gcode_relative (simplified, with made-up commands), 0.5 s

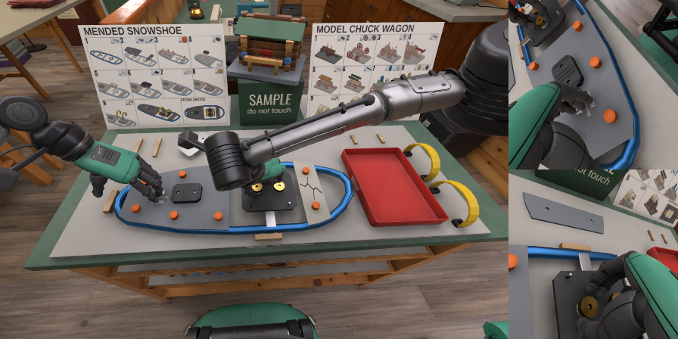R 411 -31 880, 0 0 -100, 81 -59 0, 31, tips 15 24 124, 23 70 125, 6 70 125, -10 40 66, -22 39 59. L 397 265 883, 0 23 -97, 0 97 23, 96, tips 15 12 123, 21 -106 124, 4 -107 125, -13 -107 122, -28 -104 102. Base. Head -3 43. Camera 141 -6 1275, 63 -4 -78, -6 -100 1

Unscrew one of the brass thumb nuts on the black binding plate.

T1 G91 G1 X-0.6 Y0.8 Z1.0 A0.2 B-0.2 C-41.9 S31.6
